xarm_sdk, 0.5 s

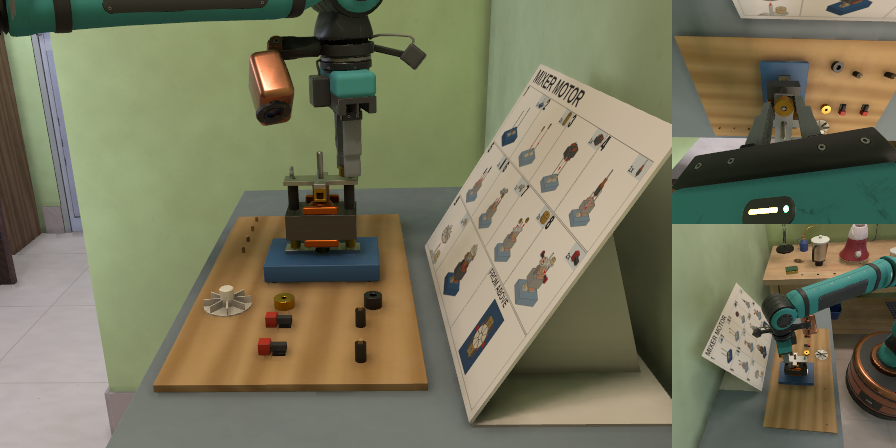R 752 308 156, 0 0 -100, 16 -99 0, 31. Camera 691 -532 379, 5 94 -34, 100 -6 -3
arm.set_servo_cartesian([751.5, 307.6, 155.9, -179.8, -0.2, 8.9])
arm.set_gripper_position(242)

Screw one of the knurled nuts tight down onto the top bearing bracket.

arm.set_servo_cartesian([751.5, 307.4, 155.6, -180.0, -0.1, 13.4])
arm.set_gripper_position(2)
